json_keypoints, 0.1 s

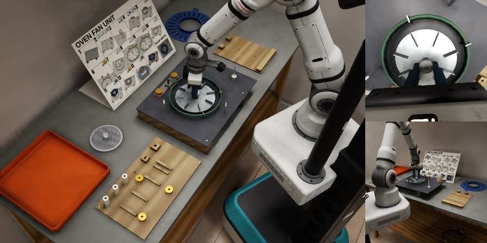R 401 282 107, 0 0 -100, -78 62 0, 29. Base. Camera -402 826 1170, 52 -32 -79, -52 -85 0
{"arm": {"points": [401.0, 281.7, 227.0, 420.0, 266.9, 107.0, 381.9, 297.3, 107.1]}, "base": [0.0, 0.0, 0.000]}

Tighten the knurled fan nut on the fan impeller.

{"arm": {"points": [401.1, 280.6, 227.9, 427.0, 262.5, 107.8, 375.1, 299.5, 108.0]}, "base": [-0.1, 0.0, 0.001]}
